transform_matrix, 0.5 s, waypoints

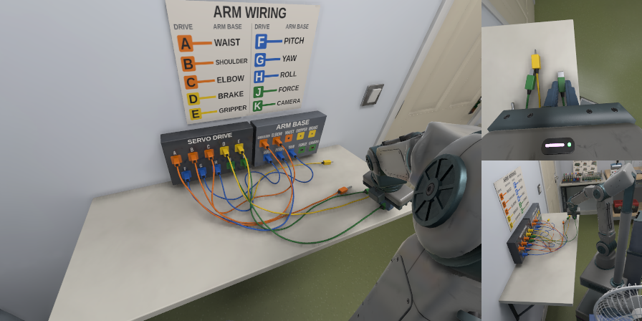R 449 -240 20, 21 -45 -87, -89 -45 1, 13. Base. Head 6 36. Camera 10 160 464, 81 9 -58, 11 -99 0
matrix: 0.397 -0.893 0.213 0.449 -0.772 -0.451 -0.448 -0.240 0.496 0.013 -0.868 0.020; gripper: 0.013
base: 0.000 0.000 0.000
head: 0.107 0.622

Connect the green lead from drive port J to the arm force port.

matrix: 0.391 -0.893 0.223 0.448 -0.773 -0.450 -0.448 -0.240 0.500 0.003 -0.866 0.035; gripper: 0.006
